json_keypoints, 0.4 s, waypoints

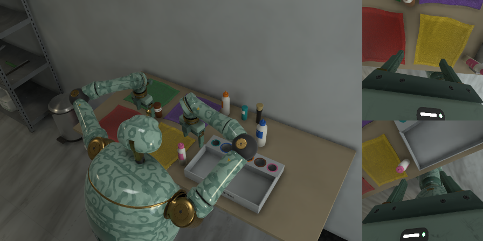R 413 -12 255, 0 0 -100, -7 -100 0, 84. L 452 346 192, 6 0 -100, 0 -100 0, 92. Base. Camera -332 -732 1379, 49 52 -70, 67 -74 -8
{"right": {"points": [413.2, -12.2, 375.4, 417.2, 39.9, 255.5, 409.4, -63.8, 255.3]}, "left": {"points": [444.4, 345.6, 312.1, 452.0, 290.0, 192.2, 451.8, 402.0, 192.5]}, "base": [0.0, 0.0, 0.000]}

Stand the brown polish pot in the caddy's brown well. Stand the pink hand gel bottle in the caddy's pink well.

{"right": {"points": [420.8, 53.4, 334.7, 429.9, 97.9, 215.0, 413.0, 10.5, 214.4]}, "left": {"points": [510.5, 400.4, 274.5, 532.8, 351.8, 156.0, 533.4, 451.8, 157.3]}}
